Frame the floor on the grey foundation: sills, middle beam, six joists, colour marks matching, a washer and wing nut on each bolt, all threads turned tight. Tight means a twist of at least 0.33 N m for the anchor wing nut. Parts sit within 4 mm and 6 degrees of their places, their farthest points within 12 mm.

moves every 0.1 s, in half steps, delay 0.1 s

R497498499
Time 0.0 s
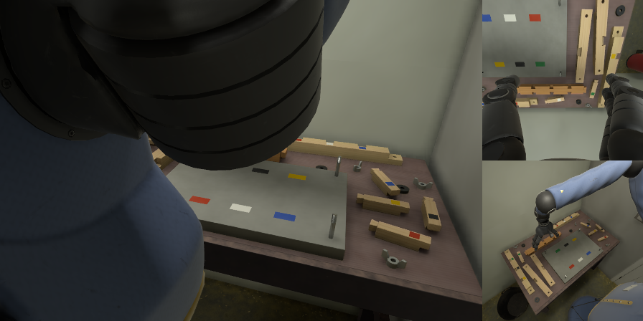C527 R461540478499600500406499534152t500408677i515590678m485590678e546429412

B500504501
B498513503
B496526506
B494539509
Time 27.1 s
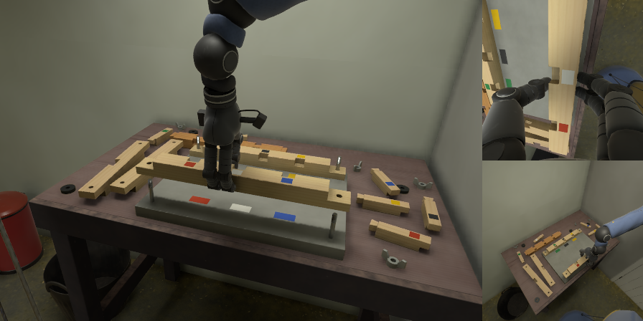C527 R496588411508597522473523407040t500470675i515533678m485533678e576460344

hold
hold
hold
R497500500496502499500
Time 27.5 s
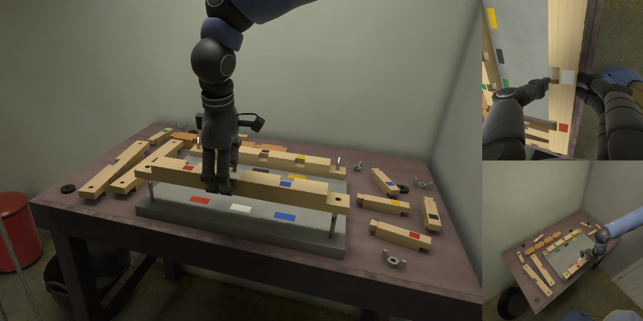C527 R496589410508597521473523406040t500470675i515533678m485533678e575461345

R497506503492502500500
R497510506492502500500
R499510504492502500500
R497506500
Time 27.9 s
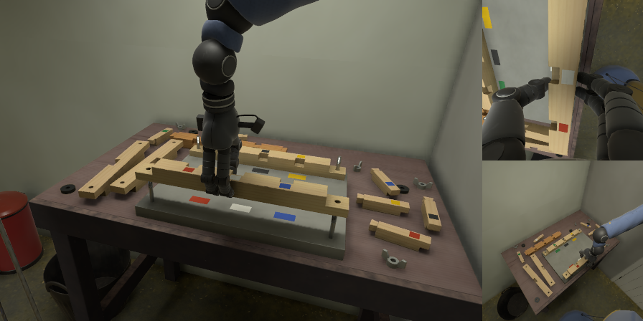C527 R496591410508598517472519406040t500470675i515533678m485533678e575461349

R497500497
R497500497
R497502497
R496504499
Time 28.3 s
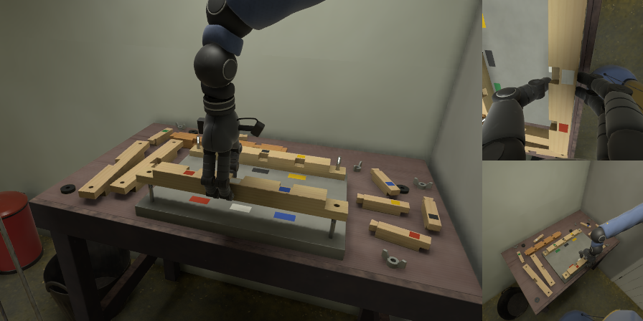C527 R496593410508599515471516406040t500470675i515533678m485533678e574462351

R496502499
Re502494489
Re504492487
hold
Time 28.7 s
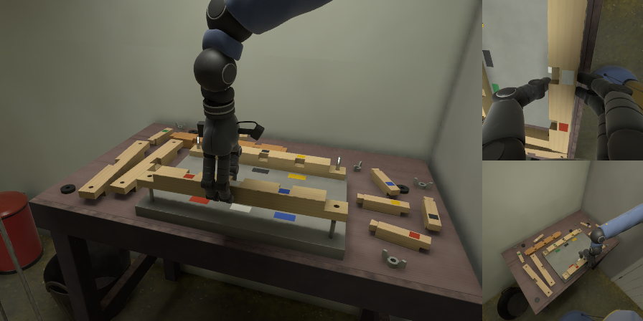C527 R496595411508599515471516406040t500470675i515533678m485533678e574462351

hold
R497506500
R499518499e501506496
R497528497
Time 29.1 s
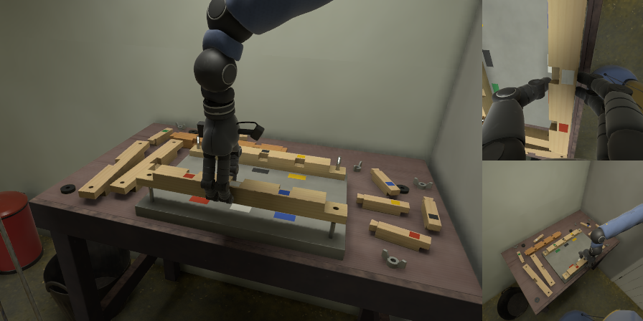C527 R495596411508599515471516406040t500470675i515533678m485533678e574463351

R497534497
R496536496t500526491i500475491
R497530497
R496522496e504528481
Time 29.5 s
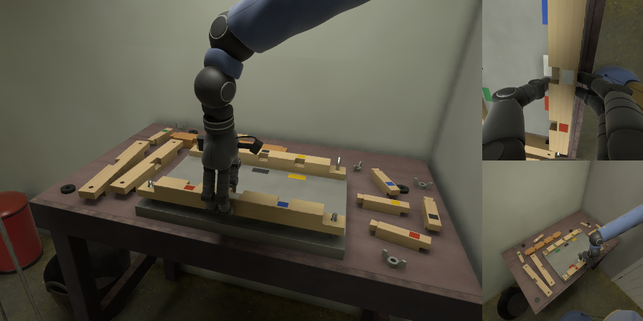C527 R495604411508599515471516406040t500470676i515533678m485533678e573466353

R496516496
R497512494
R497508494
R497504494500500500500
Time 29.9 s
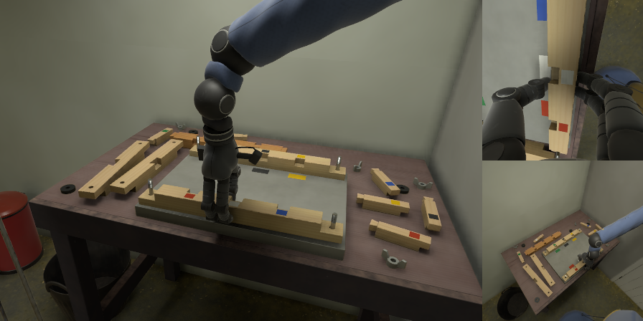C527 R495608410508599515471517406040t500469676i515532678m485532678e573471353

hold
R498500496
hold
R498502496t500521494i500482495m500481495
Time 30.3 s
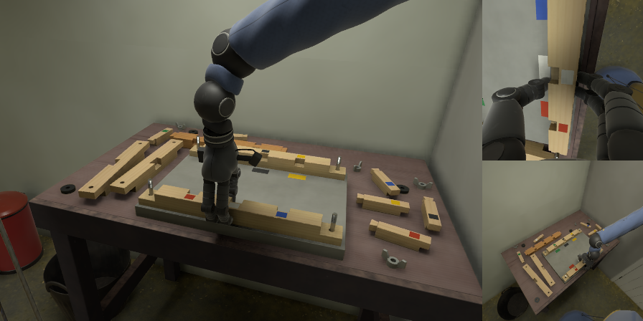C527 R495609410508598516471517406040t500469676i515532678m485532678e573471352

R498500496t500507499i500494499m500493499
R498498496t500499500i500501500m500501500
Rt500498500i500502500m500502500
R497496497t500497500i500503500m500503500
R497486497t500497500i500504500m500504500
R497472497t500491500i500507500m500507500
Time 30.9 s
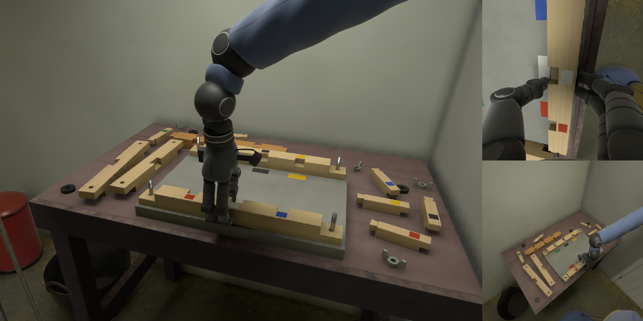C527 R495609410508599515471517406047t500465676i515535678m485535678e573471352

R499448499
R493430505500504500500
R475440524500516506500
R458462543500528508500e488488551
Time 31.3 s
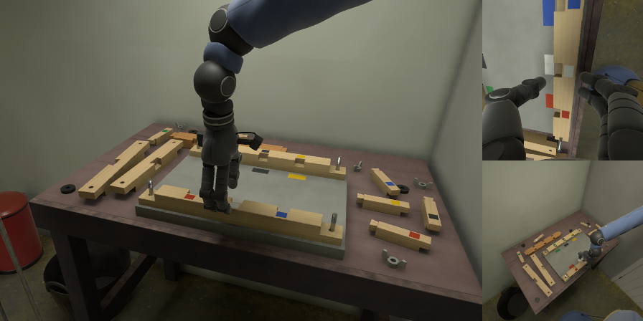C527 R495598411507599515469517406061t500457676i515541678m485541678e574467350

R448482556499536510500e484496573
R447488560499538513500e477498569
R448492556499538513500e481500559
R448494553499536513500
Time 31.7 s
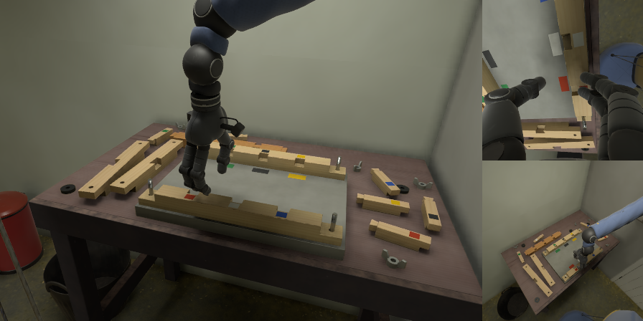C527 R485595422503599514445513417061t500457676i515541678m485541678e571466364

R447496552498536511500
R447496554498538511500
R447496554498538511500
R447496554498536511500e476506549
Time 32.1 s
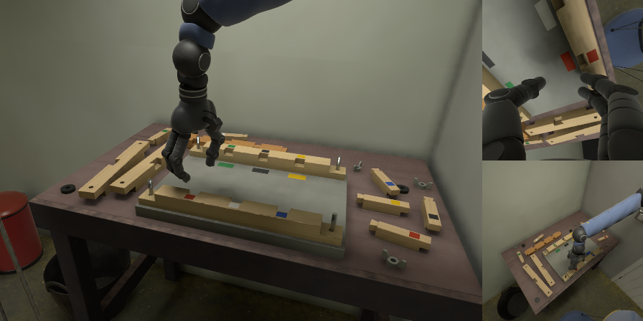C527 R474594433498599512424506435061t500457676i515541678m485541678e565467378

R448498553498536511500e476506546
R450498554498538511500e476508543
R445498553496538513500
R446496556495536512500
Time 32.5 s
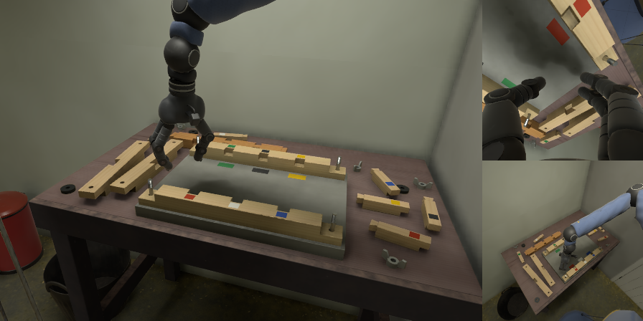C527 R464595445493599511409498458061t500457676i515541678m485541678e559468389

R447498554495536512500
R447498554496538510500
R448500553496538510500
R448500553493536510500e468516541
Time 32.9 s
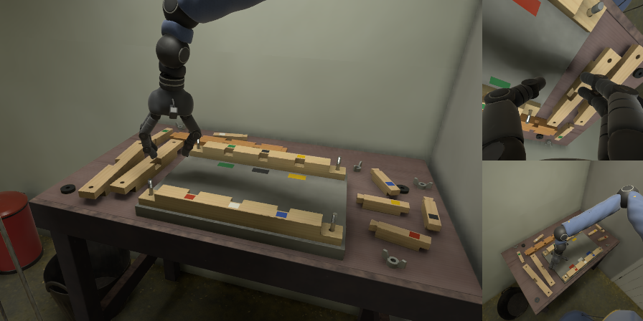C527 R453595457487599509402489484061t500457676i515541678m485541678e553472399

R448504553493536510500e469514539
R447506554493536510500
R450512552493534510500
R457514547492532509500
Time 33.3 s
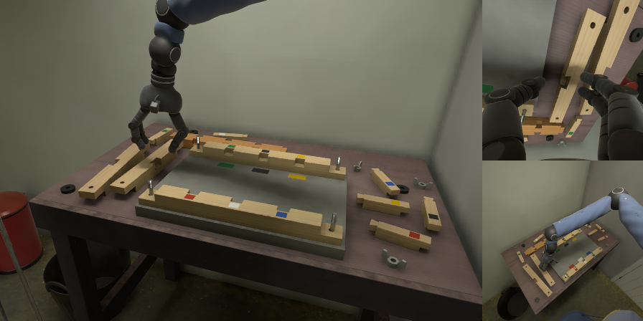C527 R442596468482598508402482510061t500457676i515541678m485541678e545475409

R462520538495526506500
R471522528497520506500
R481522515499512504500
R492516506500506503500
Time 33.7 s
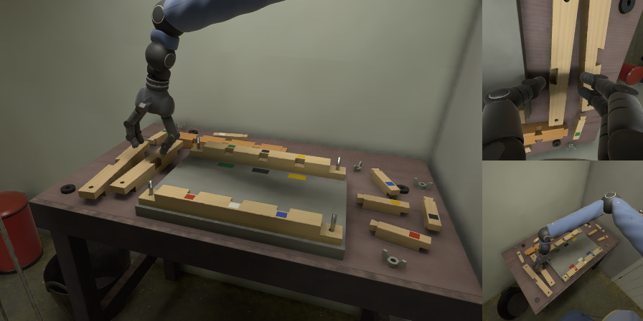C527 R436601476479597507407478528061t500457676i515541678m485541678e539481415

R496508502
hold
hold
hold
R497508497
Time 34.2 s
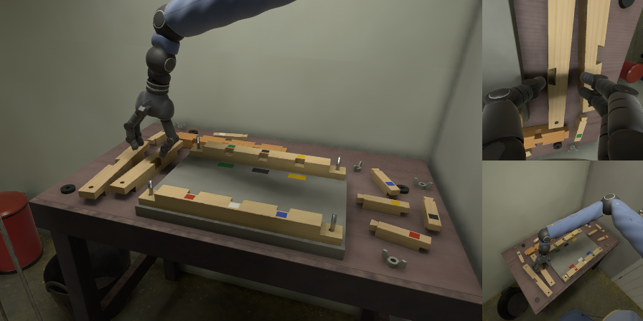C527 R435603477478597507407477529061t500457676i515541678m485541678e538483415

R499518499
R500532497e496516499
R499540499e496518499
R499542499
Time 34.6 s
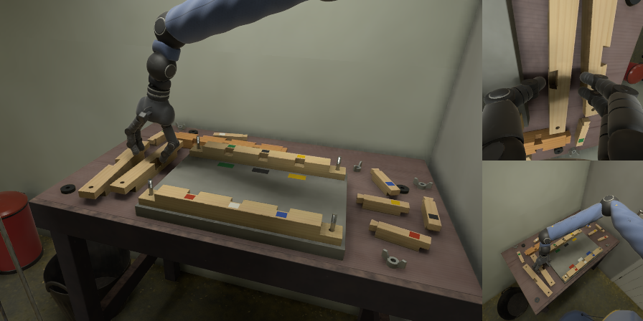C527 R435608476478597507407477529061t500457676i515541678m485541678e538485415

R499542499t500504500i500496500m500496500
R499530499t500512500i500488500m500488500
R499520499m500488500
Rt500512500i500488500m500488500
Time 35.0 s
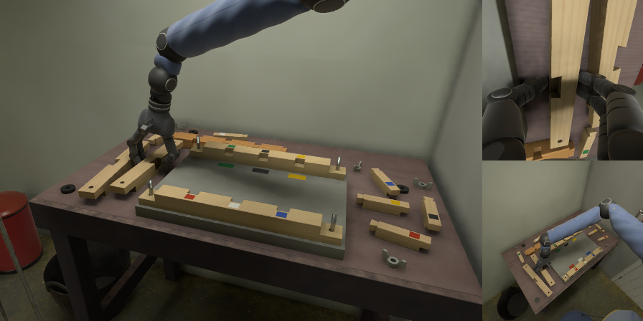C527 R435616477478597507407477529048t500464676i515534678m485535678e536490415

Rt500504499i500497499m500497499
Rt500515495i500488496m500488496
Rt500526490i500480493m500480493
Rt500528489i500478493m500478493
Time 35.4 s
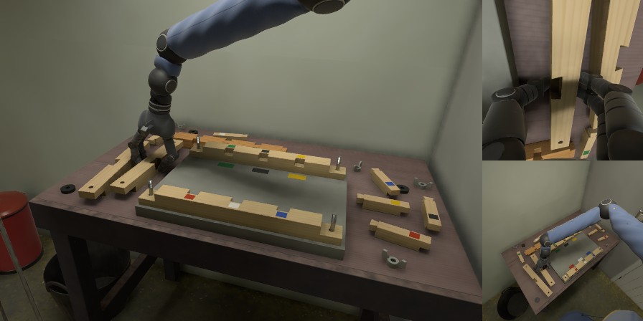C527 R435617477478597507407477529041t500468676i515532678m485532678e536490415

R497498497t500529489i500476493m500476493
R497492497
R497484497
R499464499
R499442499
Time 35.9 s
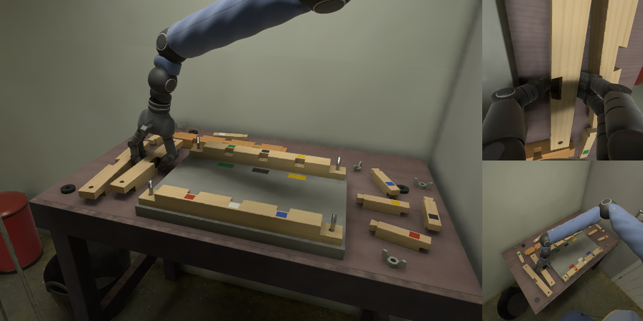C527 R435615476478597507407477529040t500468676i515531678m485531678e536490415

R504418496e518454495
R508404491e525442491
R521400484e533442479
R534406472e541448464
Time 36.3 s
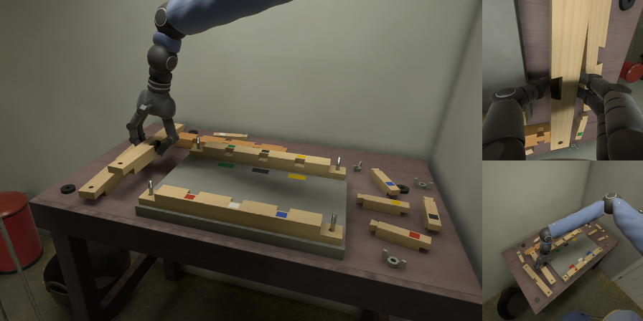C527 R437599475478597508407477529040t500468676i515531678m485531678e540481413

R552426458e553454446
R567458448499498499500e555468434
R570488445e554488427
R565506451e545502430
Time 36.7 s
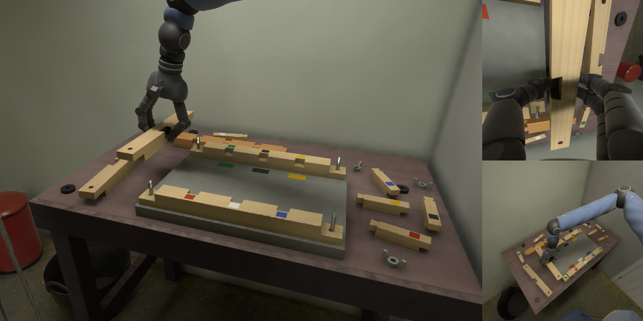C527 R449587466478597507407477528040t500468676i515531678m485531678e550472403

R548520460500498500500e533510443
R532530475e520512464
R516530485
R505522494499500499500
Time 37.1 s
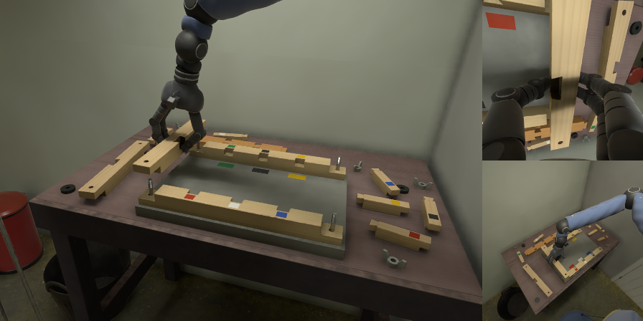C527 R458592459478597507407477527040t500468676i515531678m485531678e557473392

R500508497
R497500497
hold
hold
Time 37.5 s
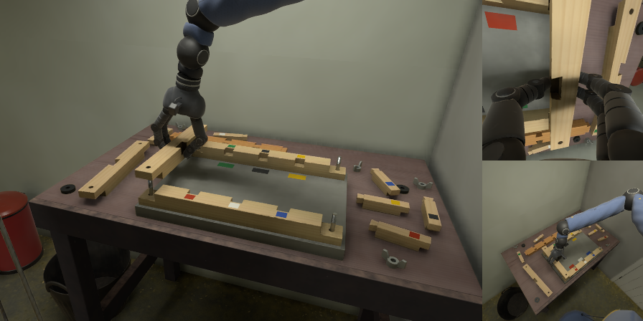C527 R459595459479597506407478528040t500468676i515531678m485531678e557475391

hold
R499506501
R497514503
R497516500
R499510499
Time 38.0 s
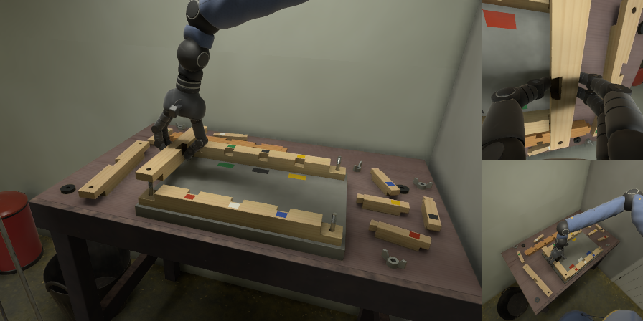C527 R459597459479597506407478528040t500468676i515531678m485531678e557476392

R499508499
R499506499
hold
hold
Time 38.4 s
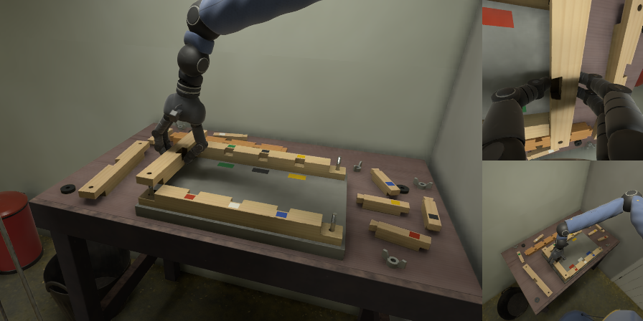C527 R459600459479597506407478528040t500468676i515531678m485531678e556478392

hold
R496502499
R496510499
R496516499
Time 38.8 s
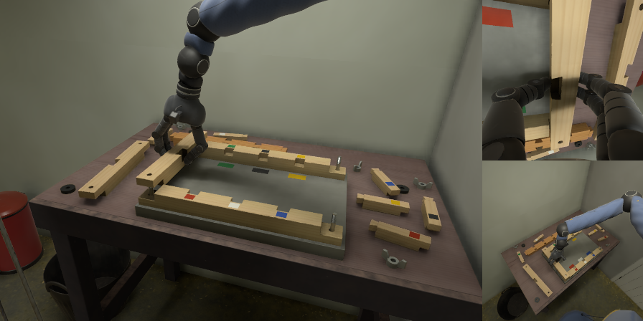C527 R459601459479597506407478528040t500468676i515531678m485531678e556478392

R496516499
R496516499
R497516497
R499518499e497510500
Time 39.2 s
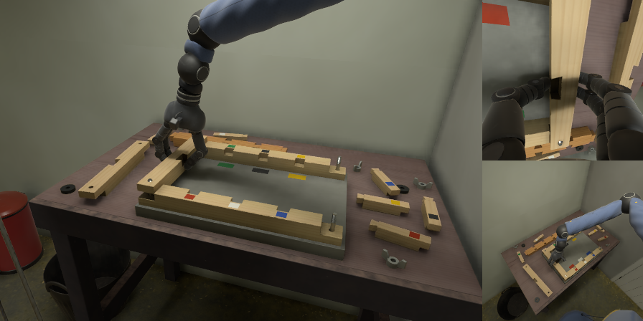C527 R459605459479597506406478528040t500468676i515531678m485531678e556480392

R499518499e497508500
R499512499e499506499
R499508499e500506497
hold
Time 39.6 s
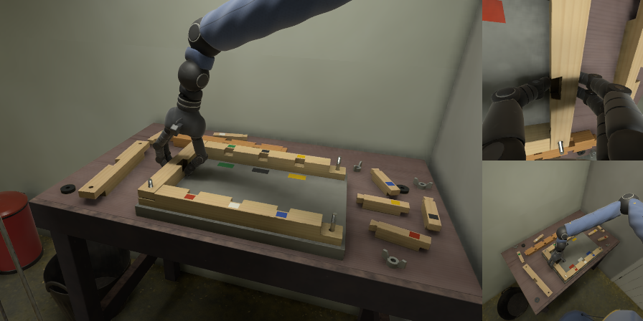C527 R459609459479598506406478528040t500468676i515531678m485531678e555482393

hold
Rt500522493i500482495m500482495
R497498497t500508498i500494499m500494499
Rt500499500i500501500m500501500
R497496497t500498500i500502500m500502500
R497488497t500497500i500503500m500503500
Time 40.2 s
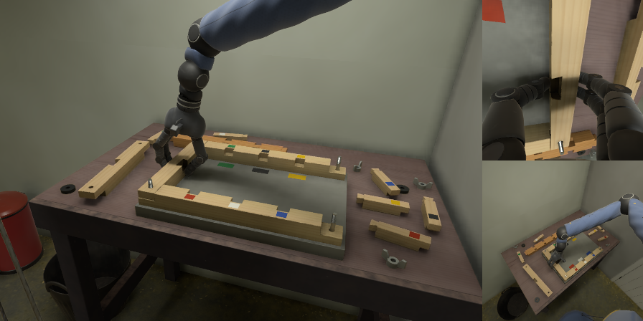C527 R459609459479598506406478528042t500467676i515532678m485532678e555482393

R497474497t500496500i500504500m500504500
R499450499t500491500i500508500m500508500
R493430502t500493500
R471422508498498496500e491460527
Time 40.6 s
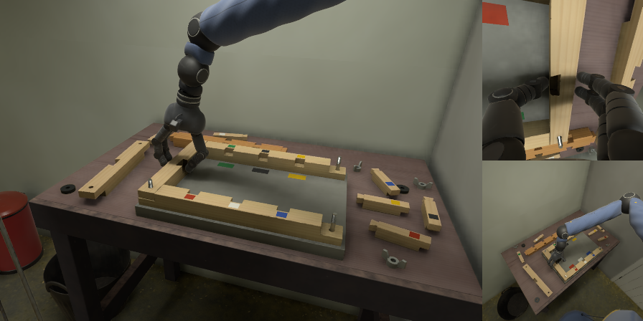C527 R459604459479597507407478528052t500462676i515537678m485537678e556480392

R440430512497496492500e467460565
R413452520498494487500
R396478524497492486500
R392494525495492485500
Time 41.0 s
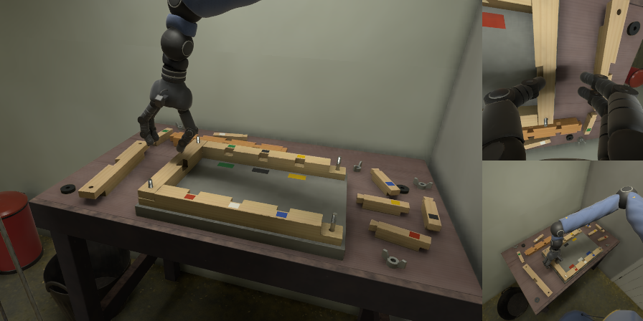C527 R449591462483598506405482526061t500457676i515541678m485541678e550473404

R396502524497492486500e397502609
R402510521498492487500e396504598
R409518519498494487500e397490590
R417528516497494489500e394482585
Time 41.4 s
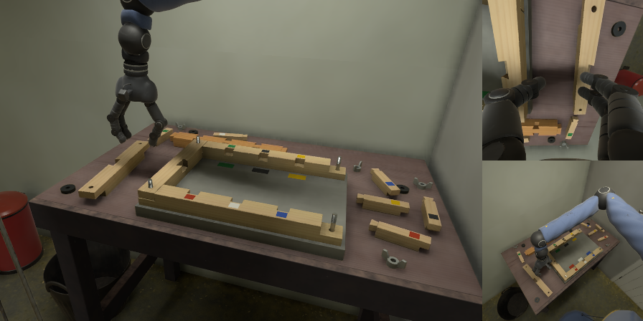C527 R428591467492600502402492520061t500457676i515541678m485541678e529473426

R431534515498496490500e405492567
R449542511498496493500
R468542506
R486534501
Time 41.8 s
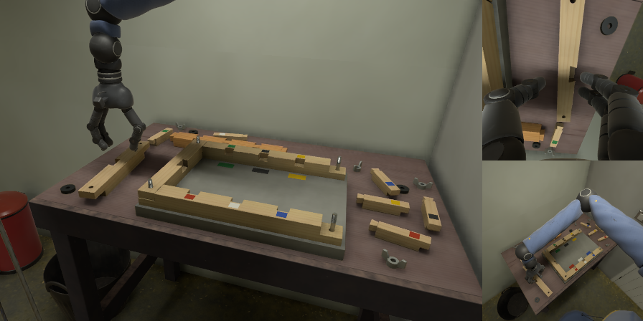C527 R414599471499600500401499517061t500457676i515541678m485541678e509472441

R493520499
R497508497
R497500500501500499500
R497498500
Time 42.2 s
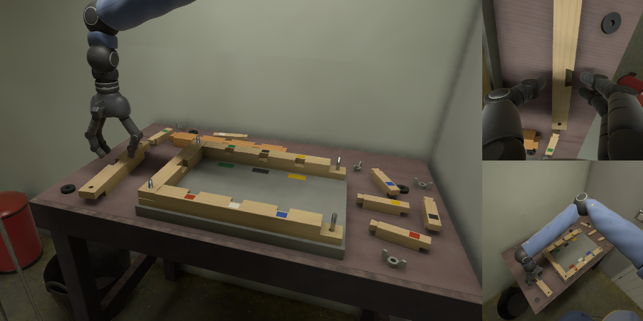C527 R412604471499600500401499517061t500457676i515541678m485541678e506476442

hold
R499500499
R499508499
R499518499
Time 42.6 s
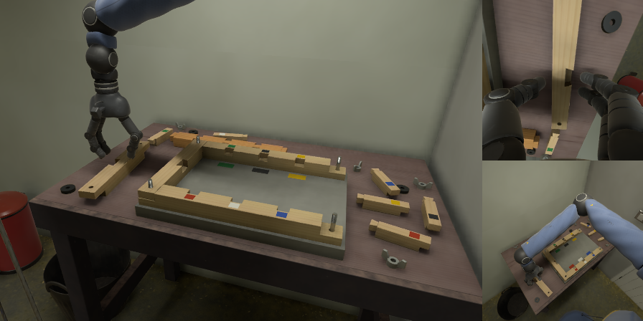C527 R412604471500600500401500517061t500457676i515541678m485541678e506476442

R497530497
R497540497
R497546497
R497542497t500503501i500496500m500496500e494526497
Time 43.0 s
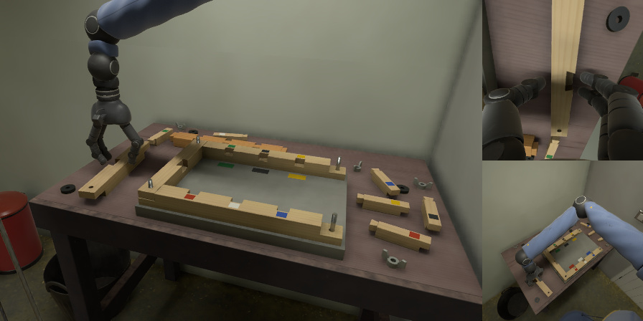C527 R412611471500600500401500517061t500457676i515541678m485541678e505481442

R499530499501500501500t500511501i500488500m500488500e497516497
R497520497t500512500i500488500m500488500
R497508500t500512500i500488500m500488500
Rt500506498i500496499m500495499
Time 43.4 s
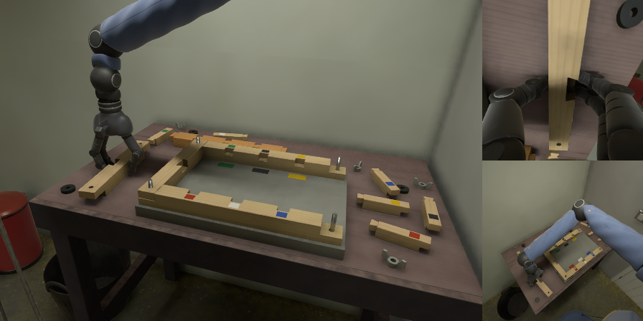C527 R412618471500600500401500517044t500466677i515533678m485532678e504485441

R499498499t500517494i500488496m500488496
Rt500527489i500480493m500480493
Rt500529489i500479493m500478493
Rt500530489i500477493m500477493
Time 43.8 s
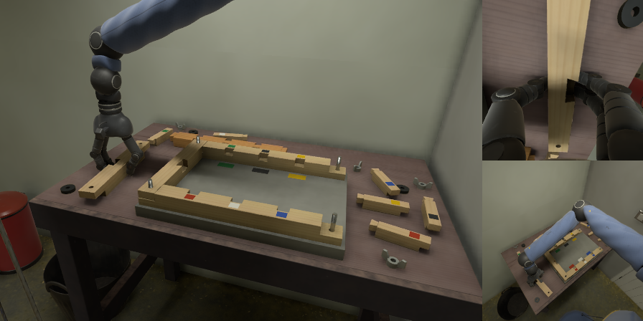C527 R412619471499600501401499517039t500468676i515530678m485530678e504485441

R496492499
R497480500
R501460499m500476492
R506436497
R518416492
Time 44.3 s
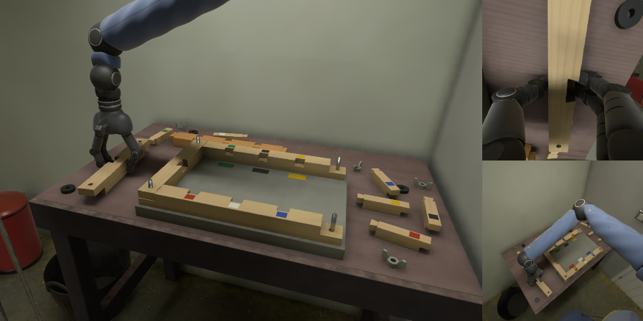C527 R412615471499600501401499517039t500469676i515530678m485530678e505483441

R541406488e550436481
R563414479499502499500e565440468
R583430475e577446454
R595450471e587458441
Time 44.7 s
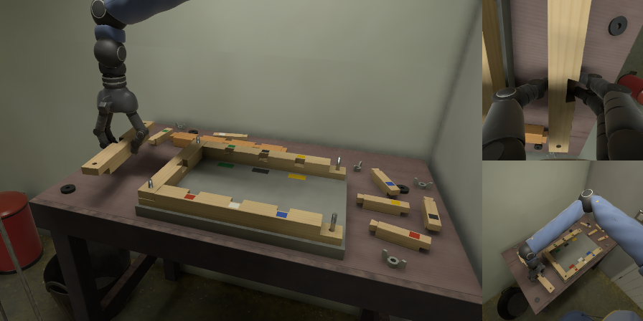C527 R420598469500600501401499517039t500469676i515530678m485530678e515471437

R602466469500502500500e589474430
R604480470500504500500e585482426
R605490469e583484422
R605494469499502499500e582488418
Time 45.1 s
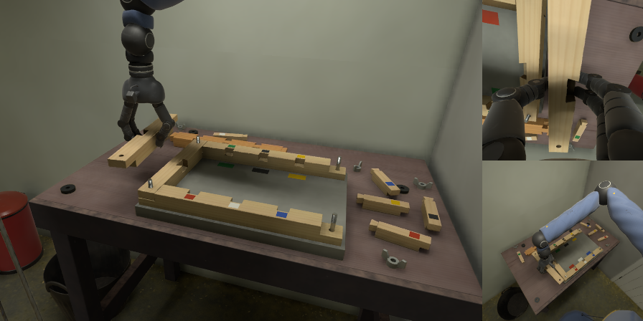C527 R441591463499600501402499519039t500469676i515530678m485530678e533465424

R606496468499502499500e576490415
R606494468499504499500e570492412
R606496468e569494408
R605496469e566492405
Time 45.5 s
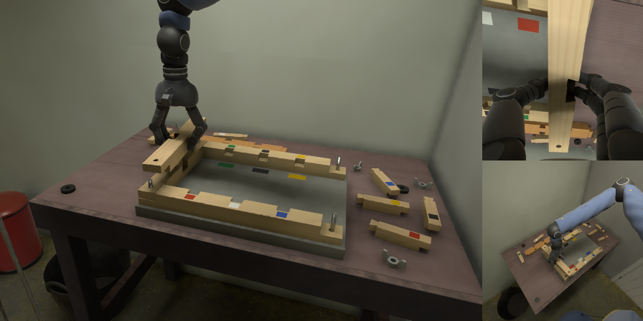C527 R464591456499600501402499521039t500469676i515530678m485530678e549462406

R606496468499502499500e561492404
R605496469499504499500e556492404
R603496468e550492405
R606496468501502499500e544490405
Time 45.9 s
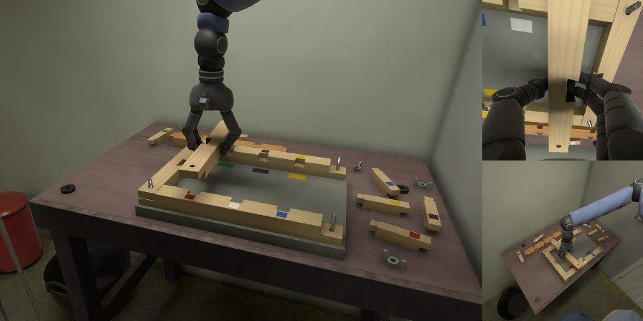C527 R486591450499600500403499522039t500469676i515530678m485530678e561461387

R606496467501502499500e539490408
R605494469499504499500e536498408
R605492469e529494415
R606496468e525496417
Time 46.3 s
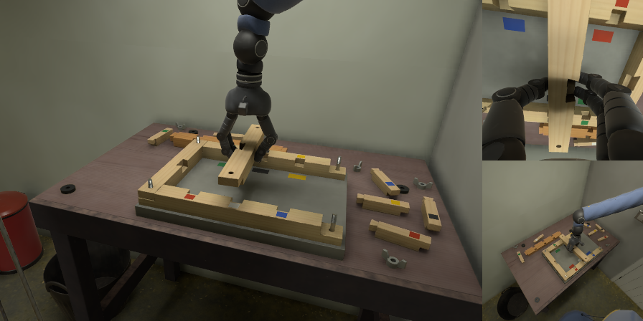C527 R509591444499600500403499524039t500469676i515530678m485530678e570459367

R605496469501502499500e522494417
R601494471501504499500
R598496471
R592498471
